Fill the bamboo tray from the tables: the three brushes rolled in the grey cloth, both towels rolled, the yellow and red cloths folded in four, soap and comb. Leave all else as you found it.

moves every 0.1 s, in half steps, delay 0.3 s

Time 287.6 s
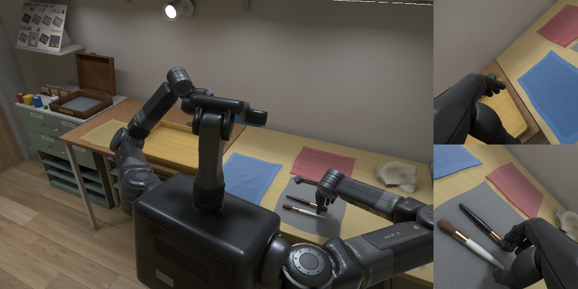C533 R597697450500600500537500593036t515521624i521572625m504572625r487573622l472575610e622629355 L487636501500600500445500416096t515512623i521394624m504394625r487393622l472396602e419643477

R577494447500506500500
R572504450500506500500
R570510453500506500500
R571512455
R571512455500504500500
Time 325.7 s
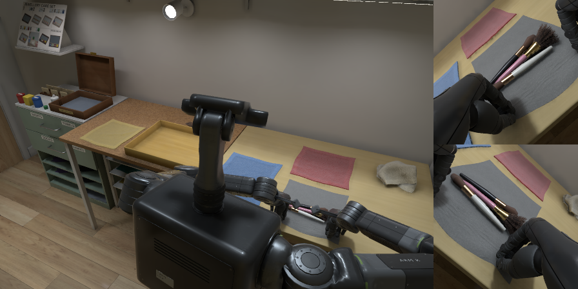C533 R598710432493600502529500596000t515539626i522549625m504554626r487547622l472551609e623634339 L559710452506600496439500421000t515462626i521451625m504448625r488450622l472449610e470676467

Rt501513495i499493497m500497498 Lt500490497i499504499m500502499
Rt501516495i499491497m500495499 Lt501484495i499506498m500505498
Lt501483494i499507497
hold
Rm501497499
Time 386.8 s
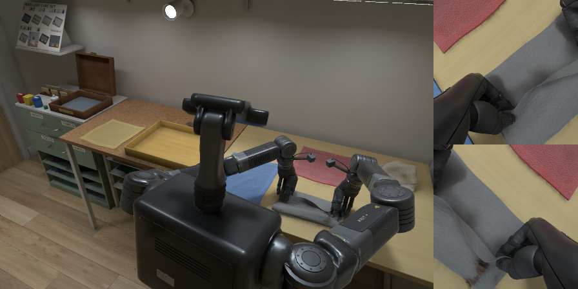C533 R611709456468580450519557580000t515538625i522550625m504548626r487549622l472551610e609635386 L570709476480580444449443436000t515462625i521449626m504452626r487451622l471449610e492665462

R490500494504502501500i499526497m501531497r503530497l504520494e508492490 L496502493501498498500i500473497m502471498r502471498
R491510496i498523495m501528495r502523497l502509496 L497510497499500498500i499479494m502474495r502476496l502490496
R491512498502500501500i499521495m501526495r503522496 L499512498499500498500i500479493m502476496r502474495l502497499
R491512496i499519496m501523497r501523495l500502499 L499512496499500498500i500477491m501478496r501476495
R492514494501502504500i499515496m501518498r500521495 L498514494499498498500i500485493m500483498r500480496l501500500
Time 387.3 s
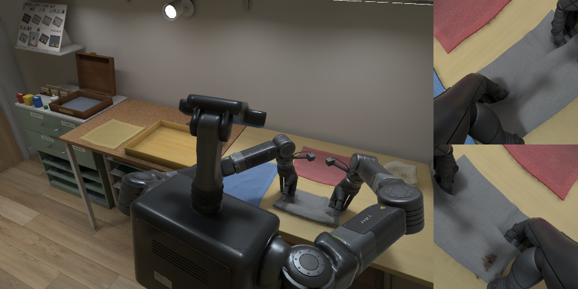C533 R609705455467583454521553582073t515498625i521587627m504586625r488585622l472594607e610632383 L570705474484583446448446434072t515502625i521415629m504414626r488416623l471406607e491666462

R491514496m500514500r500518496 L497514495m499486499r499483496l500498499
R491514496499500504500i500506498r499514498l500499501 L497512497498500499500i500501500m499489500r499485497
R489512497499500502500i500501500m500509501r499511499 L499512496498500499500i500508505m499491501r498487498
R488512495499500502500i501493503m500508502l501500500 L498510494498500499500i500510505m499493501r498490499
R488510493499500504500i501490504m500505502r498507500l500501500 L498510492498500499500i500509504m499495502r498492500
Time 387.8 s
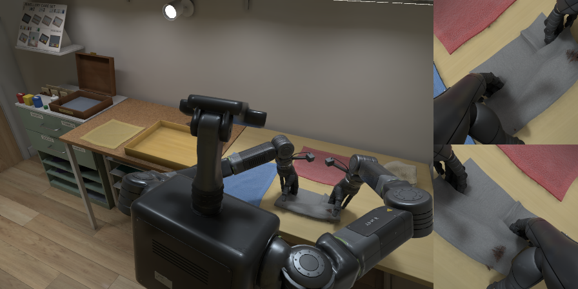C533 R607704454467585459523550584094t515497624i520608621m504603622r490603619l472597606e613630379 L570704472487585449447450432094t515504624i521392620m505398622r490398619l473403606e488668463

R488510493i501491503m500503502r498504500 L496508493m500497502r498495500
R485510491499500504500m501502502r498501501 L496508491498500499500m501499502r498497500
R485508491499500504500m501500502r498498501 L496506491m501501502r498500501
R485506489499500504500i500499500m501499501r499497501 L497504488498500499500m501502501r498502501
R485504489499500504500m501498501r499496501 L496502486498500499500m501504501r499504501
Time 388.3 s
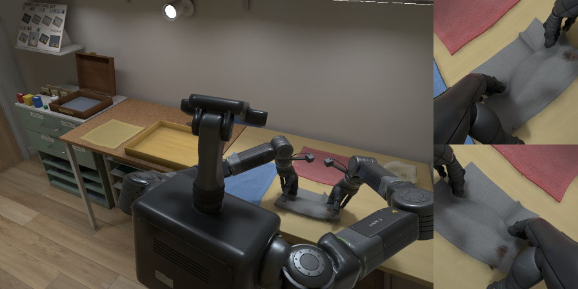C533 R606703454467586462524547585090t515497624i521598625m503604624r488607620l472597606e614629376 L570703471489586450446453430089t515504625i521403625m503395624r488393620l472402606e487670463

R487502489m501497501r500495501 L495502487497500497500m501504500r500505501
R487498489501500502500m501497501r500494501 L495498489497500497500m500505500r500506501
R487496491m501497500r500495501 L496496491499500496500m500504500r500506501
R488494493502502501500m500497500 L497492490501500498500r501505501
R490494494502502501500m500497499 L496492491501500498500
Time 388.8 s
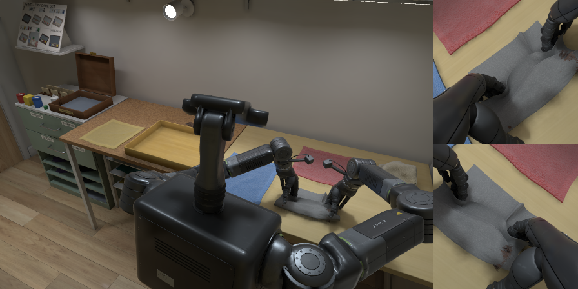C533 R604704453466587464524545586087t515497624i521597625m504600626r487601621l472598606e616629373 L570703469491587451445455430087t515504625i521403625m504400626r487398621l472402606e485672463

R490492494504502501500m499498499 L496492491501500498500
R491492496 L496494493501500496500
R491494496504500501500 L496494493503500495500
R493496498
R495498497502500499500
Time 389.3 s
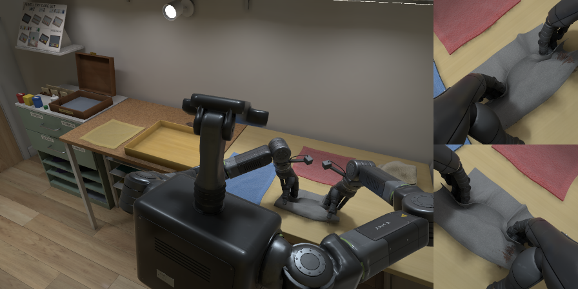C533 R602702451465588467525543587085t515497624i521597625m504597625r487598622l472598606e617628370 L570702467494587452444457429086t515504624i521403625m504403626r487403622l472402606e483673463

R495502497507500496500 L497502497507500496500
R497508495514500492500 L497508495514500492500
R496510493520500489500e509494473 L494510491520500491500
R494510491522500488500e509492473 L494510491520500491500
R494510491522500490500 L494510491520500491500e476514502
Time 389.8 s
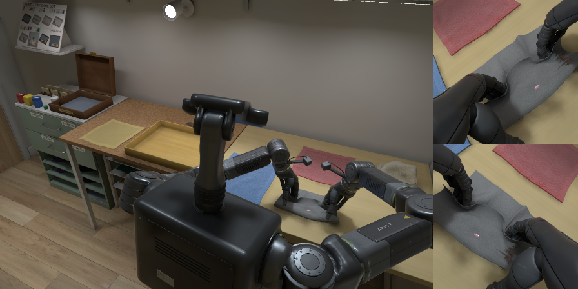C533 R601703451467590472526537589085t515497624i521597625m504597625r487598622l472598606e618627367 L569703466497590457442463427086t515504624i521403625m504403626r487403622l472402606e481675463

R494510491520500491500 L494512491520500489500
R494510493520500491500 L496510491520500489500
R494510493520500491500 L494512491520500491500
R494510493520500491500 L494510493520500491500
R494510493520500489500 L494512493520500491500
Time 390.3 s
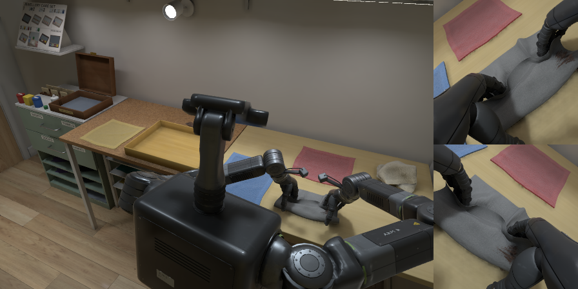C533 R600706450475596489529518594085t515497624i521597625m504597625r487598622l472598606e620626360 L569706465505596473440482422086t515504624i521403625m504403626r487403622l472402606e475679463

R494512491520500489500 L494510491520500489500
R494512493518500491500 L494510491520500489500
R497506495513500495500
L497502497
hold
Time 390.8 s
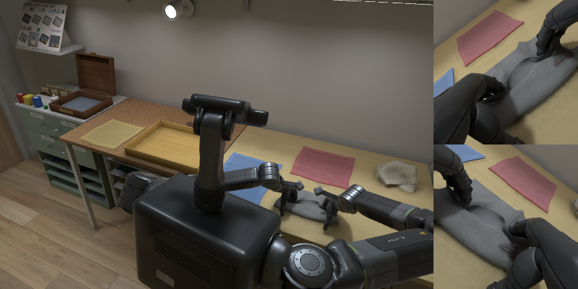C533 R600709449484599506529499596085t515497624i521597625m504597625r487598622l472598606e622630354 L568709464514598490439501421086t515504624i521403625m504403626r487403622l472402606e470683462

L498500499500500500500
L498498501
hold
R498498501498500501500 L498498501498500501500
R498500501494500502500 L498500501495500503500
R498500501495500503500 L499502502495500503500
hold
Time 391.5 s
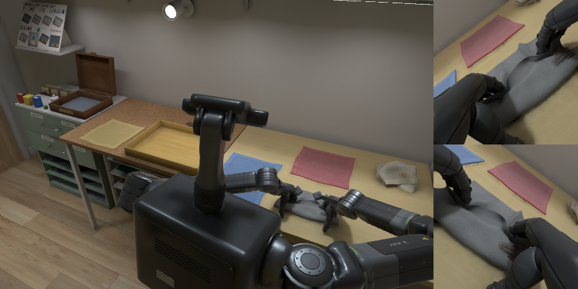C533 R600710449485598508529497596085t515497624i521597625m504597625r487598622l472598606e622631353 L568709463515599492439503421086t515504624i521403625m504403626r487403622l472402606e470684462

hold
hold
Rm500500501 Lm500500499
hold
R498502499 L498502501
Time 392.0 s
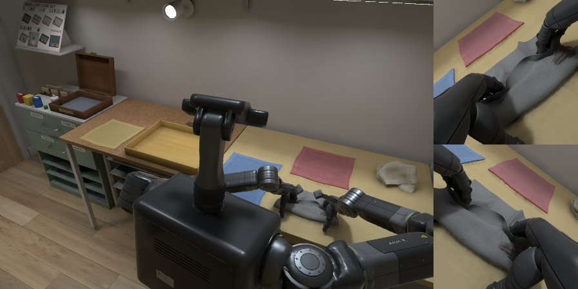C533 R600710449483598506529500596085t515497624i521597625m504597625r487598622l472598606e622631354 L568710464514599490439500421086t515504624i521403625m504403625r487403622l472402606e470683462

hold
Rm500501500 Lm500500501
L498500501
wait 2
Lm499499500
R498502501498500499500t500506500i500494500m500494500r500496500l500498501 Lt500495500i500506500m500505500r500505500l500501500
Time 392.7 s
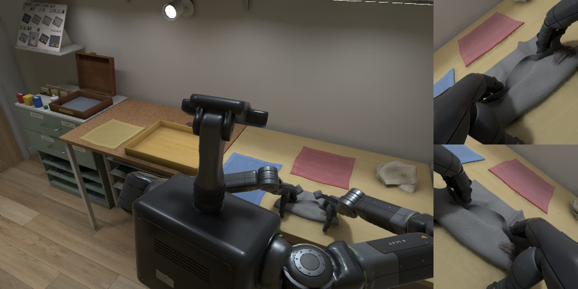C533 R600710449483598506529499596085t515497624i521597625m504597625r487598622l472598606e622631354 L568710464514599490439500421085t515504624i521403625m504404625r488403622l472402606e470683462

R501502502t500511500i500489500m500489500r500490500l500493503 L499500502t500489500i500512500m500511500r500510500l500505502
R502502501498500499500t500512500i500488500m500488500r500489500l500492503 L498500507499500502500t500489500i500513500m500512500r500511500l500506503
R504500501498500499500t500511500i500489500m500488500r500489500l501490502e498492509 L498500507t500489500i500506500m500512500r500511500l500510503
R504500501t500504500i500498500m500498500 L497500505501500504500t500496500i500505500m500505500r500504500l500510502
R504502501497502497500t500510500i500495500m500497500r500494500l500494500 L499502504t500497500m499505500r500505500
R504502501t501516498i500492499m500496500r500494500l500495500 L499500504t500501500i500501500m499500500r500504500l500504500
R504500501t501517498i499490499m499495500 L497500505501500502500t500495500i500502500m499501500r500506500l500505500
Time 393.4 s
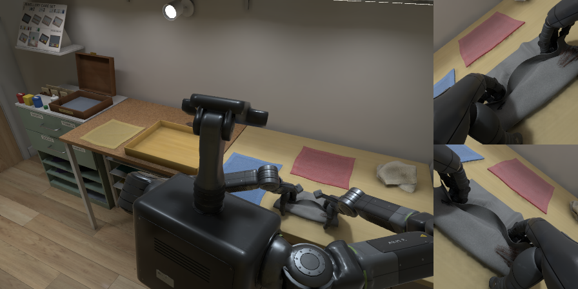C533 R601710450484599506529499596062t515509624i521585625m504586625r487587622l472589609e622630354 L568710465513599490439500421063t515492625i521416625m505414625r488414622l472408608e471683462

R505500503498500499500t500495500i500501500m499498501r500500499l500501500 L497500505t500489499i500506500m500503500r500505500
R503500503r500503499 L498500507501498504500t501482498i500509500m500504500
R503500503499500496500 L498500507t500502500i501499500m500501501r500497500l500497500
R504502501499500496500r500501500 L500500506501500502500m500499501
R504502501 L499500504t499511501i501495500r499495500
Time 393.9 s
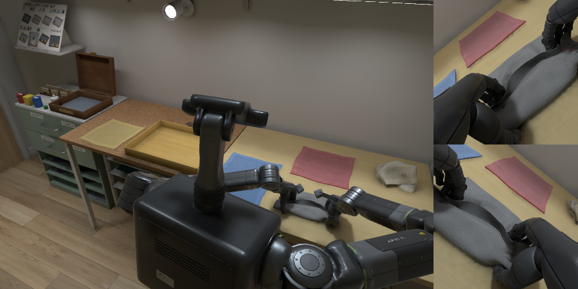C533 R602710450486599504530500595039t516524623i521576625m504580625r487579622l473582609e622629355 L568710466511599491439500421052t515486625i520420625m504418625r488421622l472419609e471683462

Rm500502501 Lt500505500i500498500m500496501
Rm500503501 L498500501500500500500t500501500r500499500
hold
Lt500499500m499496501r500501500
Rm499504501 Lm499495501
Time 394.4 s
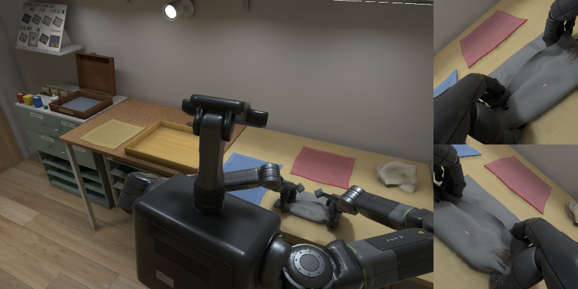C533 R604710451488599504529500596053t515512624i521581625m504580625r487582621l473584609e622629356 L568710468510599492439500421054t515489625i521418625m504421625r487417622l472417609e472682463

Rt500503500i500497500m499499501r500497500l500497500 L498500501500500500500t500497500i500503500m499501501r500503500l500503500
R498500501500498500500t500509500i500492500m500492501r500492500l500491500 L500500500t500491500i500508500m500508501r500508500l500508500
R496500501502496499500t500512500i500488500m500489500r500488500l500488500 L501500502502500499500t500488500i500512500m500512500r500512500l500512500
R496500501501496498500t500501500i500499500m500499500r500494500l500495500 L501500502501500498500t500496500i500504500m500504500r500506500l500505500
R496500501501496498500t500505499i500498499m500499499r500494500l500495500 L500498500503500497500t500495499i500503499m500502499r500506500l500505500
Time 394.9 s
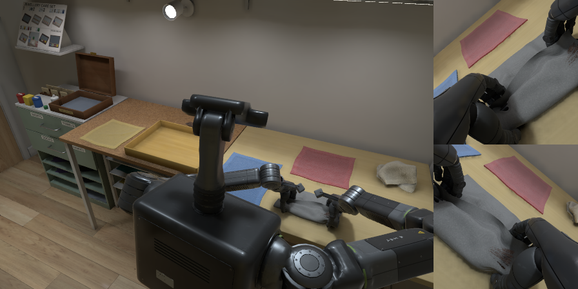C533 R604710451488599504529499596051t515513624i521580625m504580625r487580621l473582609e622629356 L568710468510599493439500421052t515487625i521420625m504420625r487419622l472418609e472682463

R496498501502496499500t500506499i500498500m500499500r500496500l500496500 L500498500t500493499i500503500m500500499r500504500l500503500
R496496501502494499500 L501496502i500504500
L500496500502500499500m500501500e499492502
Rt500503500i500498500m500498500r500498500l500498500 Lm500501500r500502500l500502500
Rt500503500i500497500m500498500r500497500l500498500 L498498499t500497499m500501500
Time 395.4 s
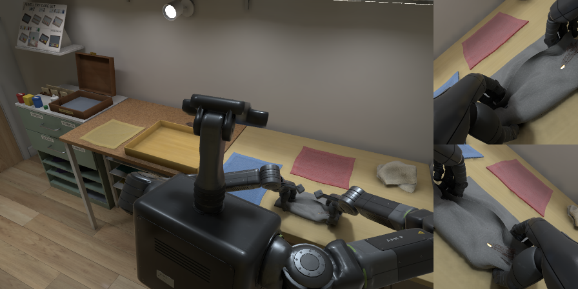C533 R603710451489599505526498596036t515522624i521573625m504573625r487570621l472572609e622630356 L569710468511599495439502420038t515479624i521426625m504427625r487430622l472428609e472682463

Rm500498500l500497500 Lt500496499m500502500r500502500l500502500
R498498501t500503500i500497500m500498500r500498500 Li500504499
Rt500504499i500497499m500497500r500498500l500497500
Rr500498500
Rt500502500r500498500l500498500
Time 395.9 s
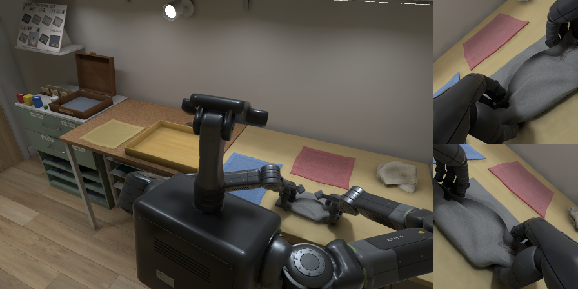C533 R603710451489599506525497597027t515526624i521568625m504570625r487565621l472567609e622629356 L569710469511599496440503420035t515478624i521427626m504429625r487433622l472431609e472681463

Rt500498500i500501500
Rt500497501m500501500
Rt500498500r500499500
hold
Ri500499500
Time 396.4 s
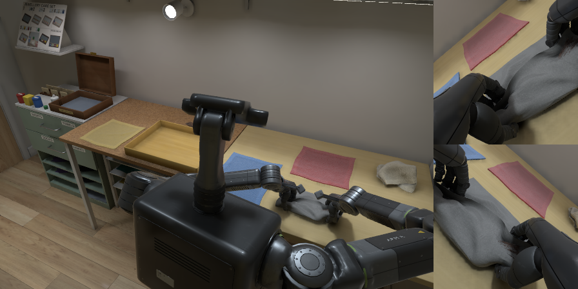C533 R603710451489599506525497597024t515528624i521566625m504567625r487563621l472565609e622629356 L569710469511599496440503420034t515477624i521427625m504430625r488434622l472432609e472681463

Rt500502500m500499500
Rt500503500i500498500
Rt500504500
Rt500502500
R498496501l500499500
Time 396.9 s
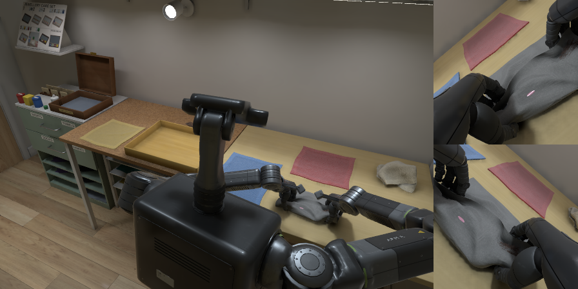C533 R603710451489599506525497597026t515526624i521567625m504567625r487562621l472564609e622629356 L569710469511599496439503420034t515477624i521427625m504430625r488434622l472432609e472681463

Rm500499500r500499500
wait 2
Rl500499500
hold
R496496499t500498501i500502501m500503501r500503501l500502501
R497496497501500502500t500488501i500512501m500513501r500514502l499513502
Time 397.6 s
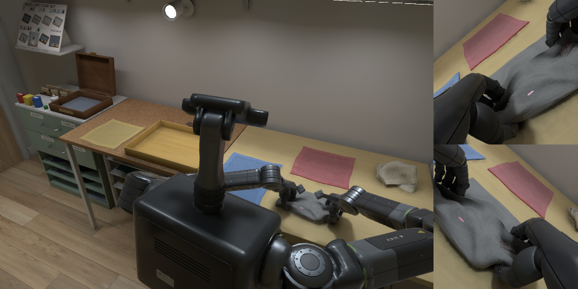C533 R603710452489599506525497597024t515527624i521566625m504566625r487561621l472563609e621629356 L569710469511599496439503420034t515477624i521427625m504430625r488434622l472432609e472681463

R497494497t500477501i500523501m500523501r500525501l500527500
R499496496499500502500t500475499i500525499r500529499l498526498
R497496497497500503500t500482499i500517499m500517499l501517496
R497496497r500511499l501509497
R497496497499500502500
R497496495499500502500
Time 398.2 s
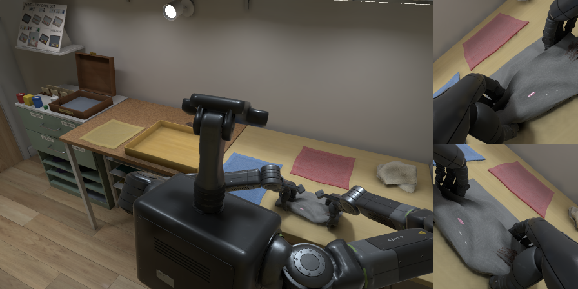C533 R603709451487599505525498597073t515502625i521592625m504589626r487591622l471591609e622629356 L569710469511599496439503420033t515477624i521428625m504430625r487434622l472432609e472681463

R498496494499500502500
R497496495499500502500
R497496497499500502500
R497496497497500505500
R499496496
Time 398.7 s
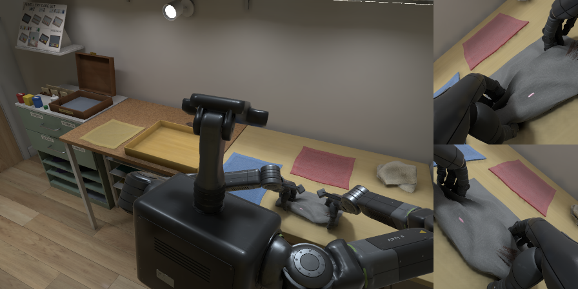C533 R603709450486599504525500597080t515499624i521594625m504595625r487595622l472594607e622628355 L569710469511599496439503420033t515477624i521428625m504430625r487434622l472432609e472681463

R497496497499500502500
R497494495499500502500
R497494495499500502500
R497496497499500502500
R497496497497500503500
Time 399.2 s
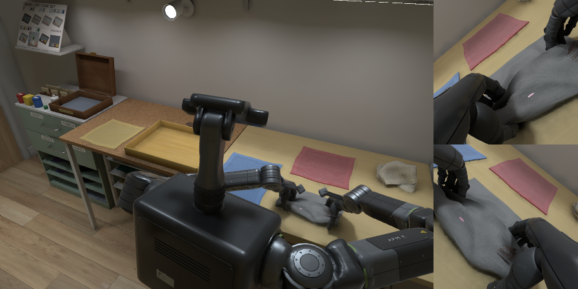C533 R603709449483598502525502597080t515499624i521594625m504595625r487595622l472594607e622628355 L569710469511599496439503420033t515477624i521428625m504430625r487434622l472432609e472681463

R497496497
R497496497499500502500
R497496497499500502500
hold
R498496499
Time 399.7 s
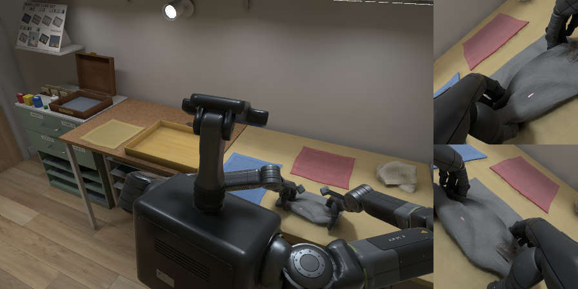C533 R603708448480598500525505597080t515499624i521594625m504595625r487595622l472594607e622627354 L569710469511599496439503420033t515477624i521428625m504430625r487434622l472432609e472681463

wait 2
R492498502502502501500 L498496501499500496500
R486500508504502501500 L496496501496500493500
R482500509504502501500 L496496501496500491500
R482500509504502501500 L496498499496500491500
R484500508504502501500 L496496499496500491500
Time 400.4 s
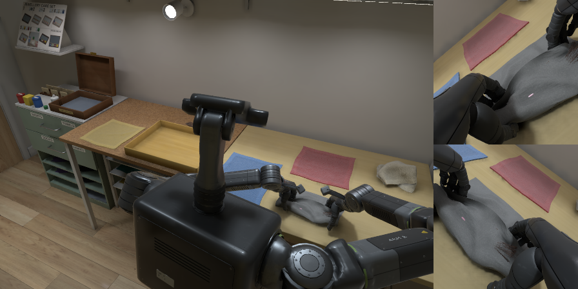C533 R602708448479598500525505597080t515499624i521594625m504595625r487595622l472594607e622627354 L569710469511599495439503421033t515477624i521428625m504430625r487434622l472432609e472681463

R484500508504502501500e498502509 L496496499496500491500i500501500
R484498510506502500500e498502509 Lr500501500l500501500
R484500510506504500500 L498498501i500501500
R482500509504504501500 L498498501t500499500m500501500
R482500509505502503500
